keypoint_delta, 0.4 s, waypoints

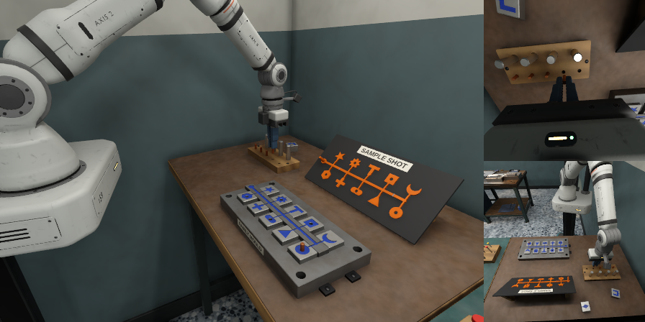R 90 320 873, 1 100 0, 44 0 -90, 6. Base. Camera 400, -2 40 92, 100 4 0

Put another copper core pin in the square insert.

R517487345502499493496499504 B500500500
